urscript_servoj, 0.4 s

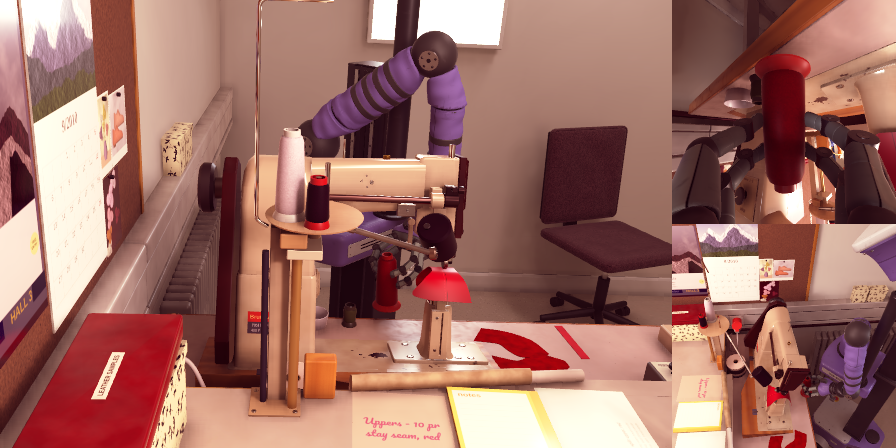R joints -100 44 15 137 -76 67 95, 142 308 884, 84 7 -54, -7 100 3, 37, tips 18 -26 146, 18 27 146, -18 24 146, -18 -23 145. Torso joints 556. Camera 1263 1132 1515, -70 -62 -35, -67 74 5
servoj([-1.7423, 0.7695, 0.2671, 2.3925, -1.3179, 1.1727, 1.6619])
rq_move(179)
set_thumb([0.018, -0.026, 0.146])
set_index([0.018, 0.027, 0.146])
set_middle([-0.018, 0.024, 0.146])
set_ring([-0.018, -0.023, 0.145])
set_torso([0.556])

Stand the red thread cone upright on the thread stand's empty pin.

servoj([-1.5513, 0.3799, 0.3679, 2.4598, -0.9690, 1.1115, 1.3567])
rq_move(209)
set_thumb([0.018, -0.006, 0.139])
set_index([0.018, -0.002, 0.135])
set_middle([-0.018, -0.002, 0.135])
set_ring([-0.018, 0.001, 0.136])
